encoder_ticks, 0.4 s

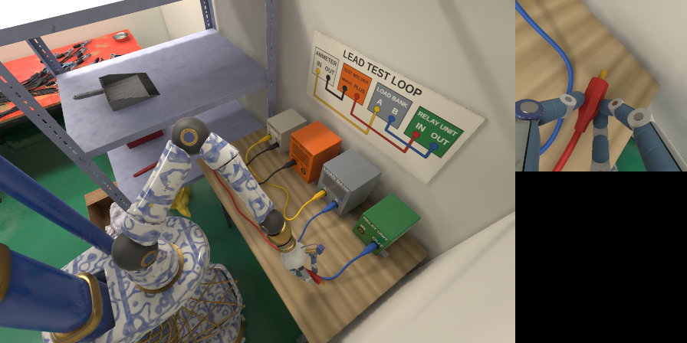R joints -27 50 -56 124 60 5 94, 458 -279 876, 17 -61 -77, -96 -29 2, 10, tips 0 -30 145, 5 2 147, -5 2 147. Torso joints 528. Base. Camera 247 -379 1708, 29 54 -79, 85 -52 -5
1742,2620,1408,3454,2733,2107,3114,10,0,-30,145,5,2,147,-5,2,147,528,0,0,2048

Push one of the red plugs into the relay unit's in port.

1985,2468,1684,3434,2577,1961,2978,42,0,5,127,-36,-21,100,35,-20,101,528,0,0,2048
